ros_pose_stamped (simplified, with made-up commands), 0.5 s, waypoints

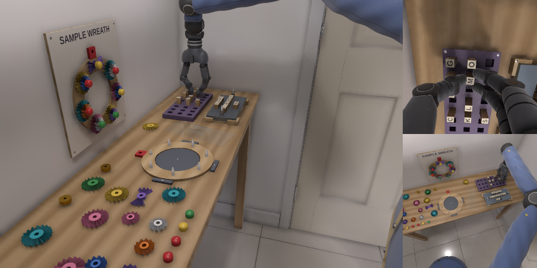R 967 -509 52, 0 0 -100, -95 -30 1, 10, tips 0 -18 177, 15 15 178, -15 15 179. Base. Camera 218 540 478, 51 -74 -45, -83 -56 0
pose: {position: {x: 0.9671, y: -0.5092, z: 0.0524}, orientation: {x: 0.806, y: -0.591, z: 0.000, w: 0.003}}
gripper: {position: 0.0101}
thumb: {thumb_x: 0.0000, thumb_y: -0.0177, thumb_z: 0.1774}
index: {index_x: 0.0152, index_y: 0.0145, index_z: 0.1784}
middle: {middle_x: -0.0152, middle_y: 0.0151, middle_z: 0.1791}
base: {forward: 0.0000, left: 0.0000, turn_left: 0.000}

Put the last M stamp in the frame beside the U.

pose: {position: {x: 0.9680, y: -0.5098, z: 0.0611}, orientation: {x: 0.806, y: -0.592, z: 0.003, w: 0.003}}
gripper: {position: 0.0000}
thumb: {thumb_x: 0.0000, thumb_y: -0.0104, thumb_z: 0.1743}
index: {index_x: 0.0152, index_y: 0.0107, index_z: 0.1768}
middle: {middle_x: -0.0152, middle_y: 0.0109, middle_z: 0.1777}
base: {forward: -0.0001, left: -0.0001, turn_left: 0.000}
